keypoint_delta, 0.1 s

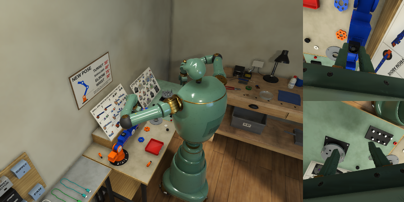R 292 1107 1648, -1 100 0, 14 0 -99, 65. L -140 1144 1252, 9 99 14, -88 1 47, 24. Base. Camera 1354, -1 62 79, 100 1 0

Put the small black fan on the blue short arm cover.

R500500500 L499501507506500497489501507 B500500500
